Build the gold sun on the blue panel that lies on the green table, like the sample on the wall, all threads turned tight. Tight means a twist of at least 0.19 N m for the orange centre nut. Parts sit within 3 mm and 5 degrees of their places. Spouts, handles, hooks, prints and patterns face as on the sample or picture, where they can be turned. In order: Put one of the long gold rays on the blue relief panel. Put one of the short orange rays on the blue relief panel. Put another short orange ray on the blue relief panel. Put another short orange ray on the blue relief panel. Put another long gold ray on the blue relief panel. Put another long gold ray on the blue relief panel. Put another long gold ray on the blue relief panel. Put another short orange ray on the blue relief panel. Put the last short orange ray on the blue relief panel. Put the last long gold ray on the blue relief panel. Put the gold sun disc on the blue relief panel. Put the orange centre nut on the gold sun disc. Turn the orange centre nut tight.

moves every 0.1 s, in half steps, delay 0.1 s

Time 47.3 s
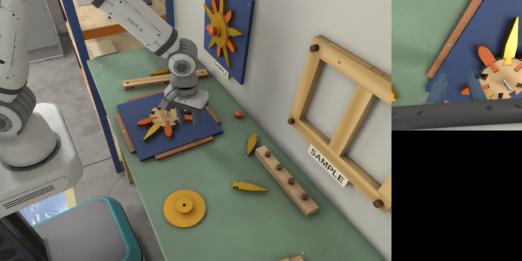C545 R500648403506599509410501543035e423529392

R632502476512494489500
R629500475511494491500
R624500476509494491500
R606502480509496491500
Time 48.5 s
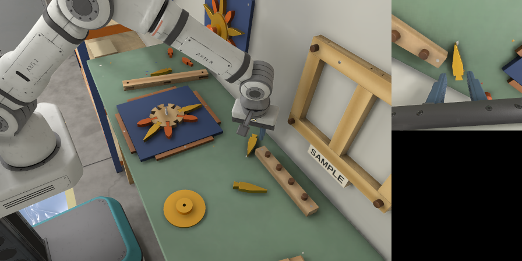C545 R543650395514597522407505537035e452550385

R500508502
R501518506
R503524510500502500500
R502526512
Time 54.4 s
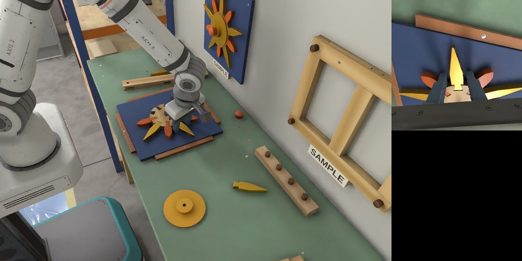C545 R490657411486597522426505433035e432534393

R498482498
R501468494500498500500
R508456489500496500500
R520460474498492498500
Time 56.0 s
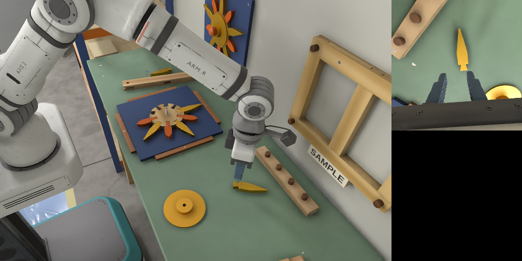C545 R530648360498600501474500403035e449548376

R512512484
R503510494
hold
hold
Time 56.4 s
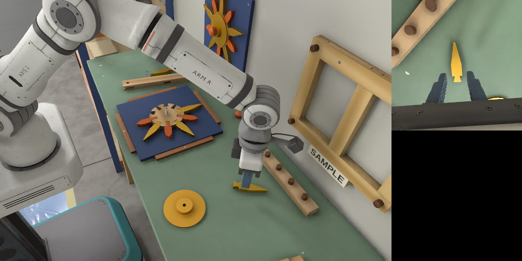C545 R533650357500600500478500402035e451551374

hold
hold
R498508500
R498518500
R498526498500502500500
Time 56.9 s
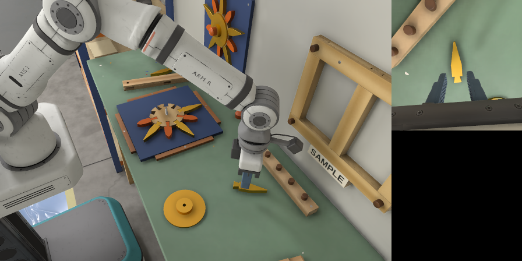C545 R533651357500600500478500402035e451551374

R500526498
R498526498500502500500
R498524500
R498518500
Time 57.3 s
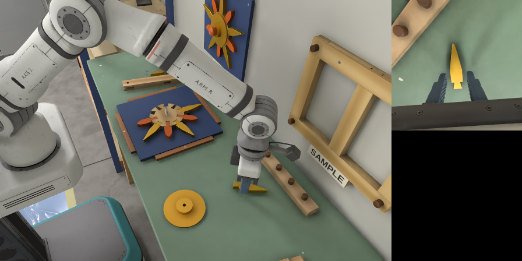C545 R533657357500600500477500403035e453553373

R500510500
hold
hold
R498500498
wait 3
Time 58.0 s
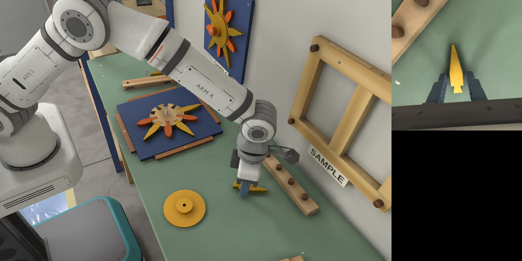C545 R533659356500600500477500403035e454554373

R498500500500500500465
hold
hold
R498498500
hold
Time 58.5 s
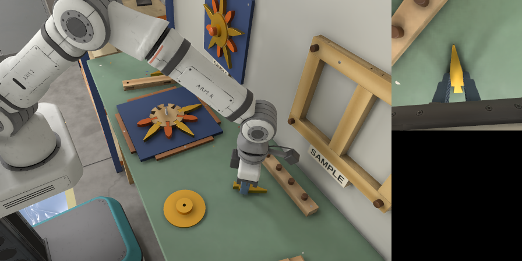C545 R533659357500600500477500403021e454554373

hold
R498494500
R498482500
R498462500
R498440500
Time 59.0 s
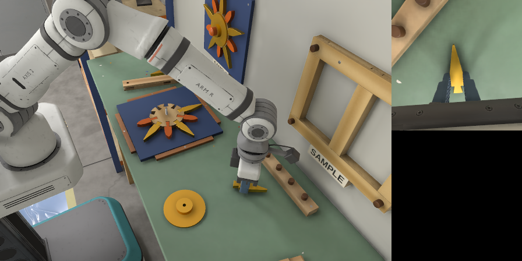C545 R533658357500600500477500403021e454553373

R490432511500492500500
R478440529500478500500
R460460555500462500500
R445480581502448500500
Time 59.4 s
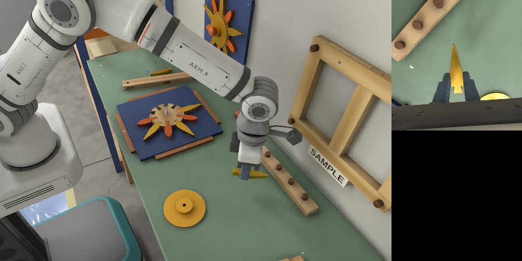C545 R531645360500600500484500401021e448547375

R432492598502436500500
R425496607500430500500
R420498610500426500500
R420500612502426502500
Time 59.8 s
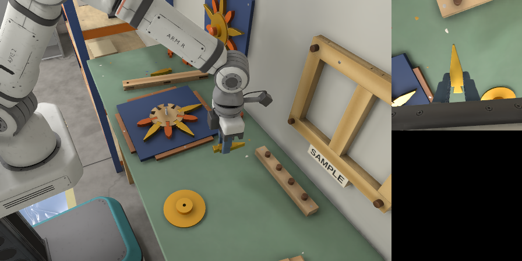C545 R518643379501600500528499404021e437537385

R422500613502426502500
R422498613502426500500
R422498613502426500500
R422498611500426500500
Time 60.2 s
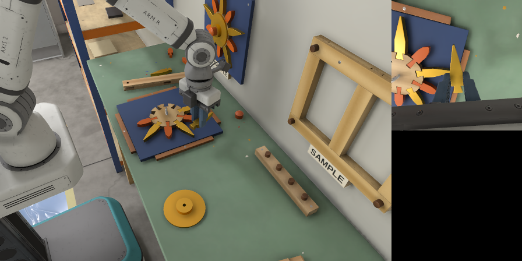C545 R502643404500600500574499433021e426530394

R424500611500426502500
R422500611502428502500
R430504600502436502500
R445514581502446500500
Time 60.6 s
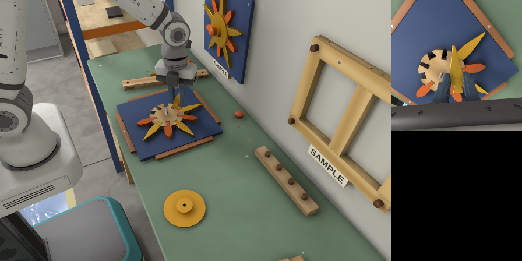C545 R487643424500600499597500475021e416527402

R462526557502462500500
R478536531502478500500
R490536513
R497526504500498500500
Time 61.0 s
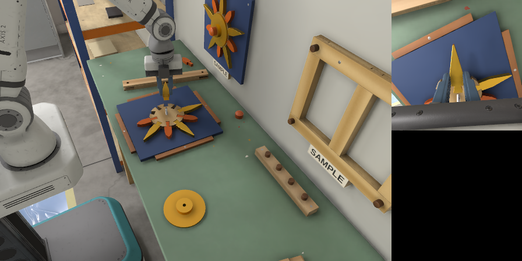C545 R476648440500600500599500512021e415527407

R498514500
hold
hold
hold
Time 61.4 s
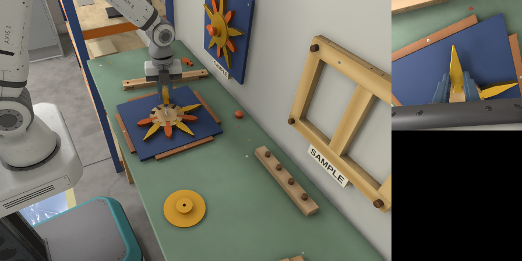C545 R476652441500600500599500513021e417528409

R498504500
R496506499
R496508497
R496506497
R498506500
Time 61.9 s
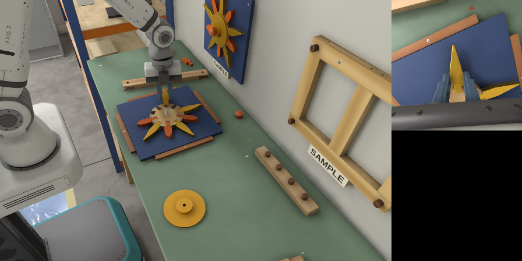C545 R476653441500600500599500513021e418529409

R498504500
hold
R500502498
hold
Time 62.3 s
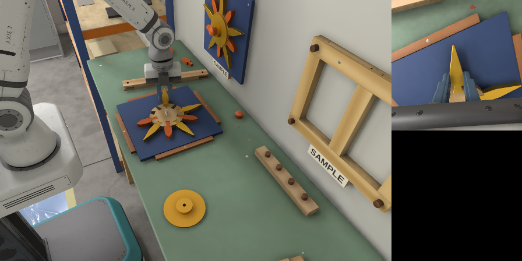C545 R476654441500600500599500513021e418529410

R498504500
R498508500
R498512500
R498510498
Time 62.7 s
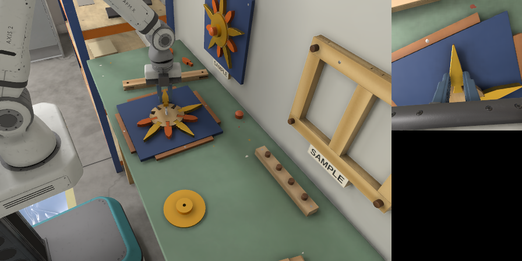C545 R476655441500600500599500512021e419529410

R498508498
hold
hold
R498502500500500500514
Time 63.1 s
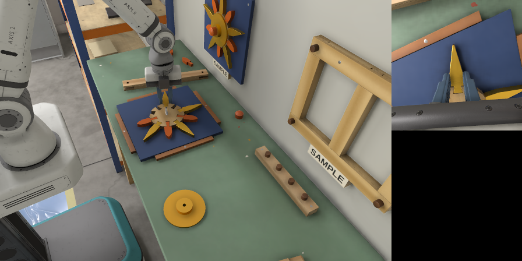C545 R476657441500600500599500512021e420530410

hold
hold
hold
hold
hold
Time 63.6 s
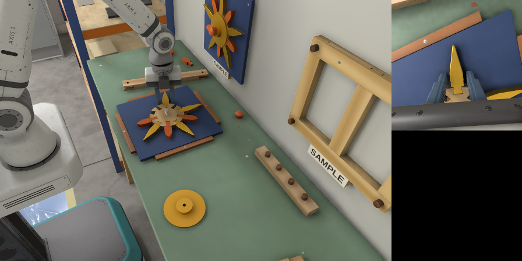C545 R476657441500600500599500512035e420530411

R500496500
R500486500
R498474500
R497462508
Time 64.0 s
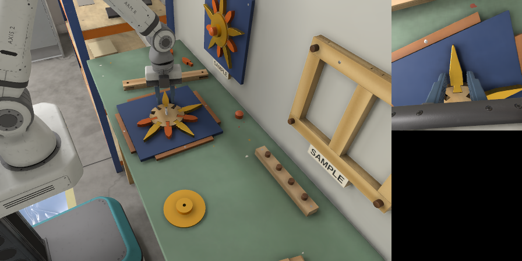C545 R476655441500600500599500512035e420530410

R497456522
R497466550500498500500
R497484578
R498496607
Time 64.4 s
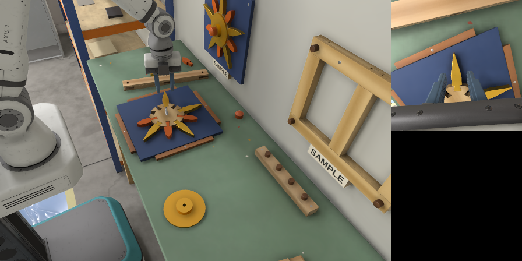C545 R475648449500600500599500513035e415528410

R497500625
R496500635
R496502637502498500500
R496502637
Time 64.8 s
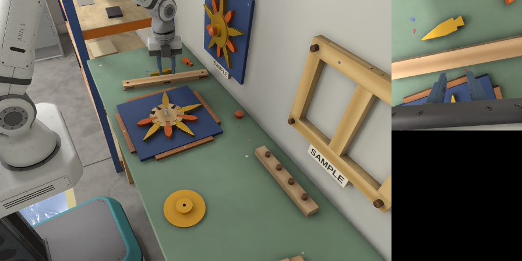C545 R475648475500600499599500513035e419533423

R496500637
R496500637
R496500635502498498500
R497500629
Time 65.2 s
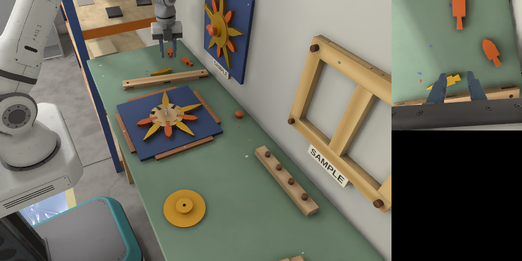C545 R474648501500600500599500514035e422543439

R496502619
R498504593500500500500
R497508564
R497510534
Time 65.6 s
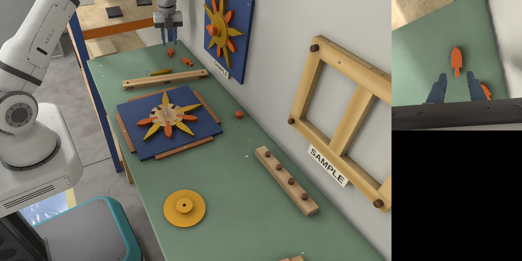C545 R474648528500600499599500515035e424557454

R498512512
R500508502
hold
hold
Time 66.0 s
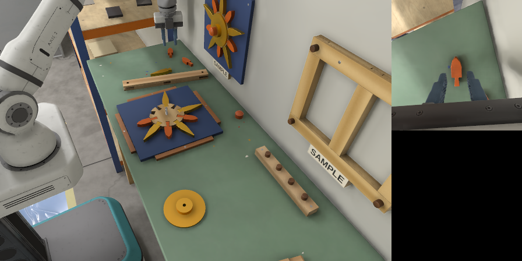C545 R474650531500600500599500515035e425561457

hold
R499508496500502500500
R499518496500504500500
R499524494500506500500
R499526494500508500500
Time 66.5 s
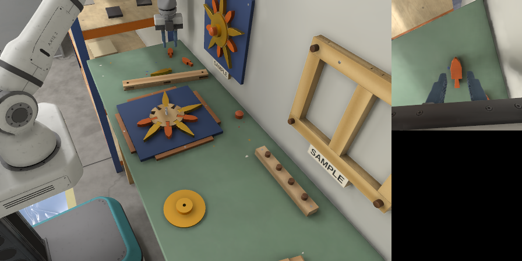C545 R474653530500600500599500513035e425562457

R497524495
R498522498
R498516498
R498510498
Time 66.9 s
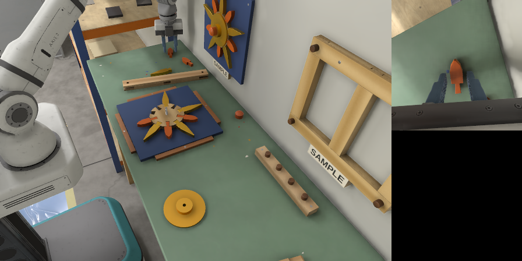C545 R474658530500600500599500510035e426563458

R498504498
hold
R498500500
hold
R498500500502500500465
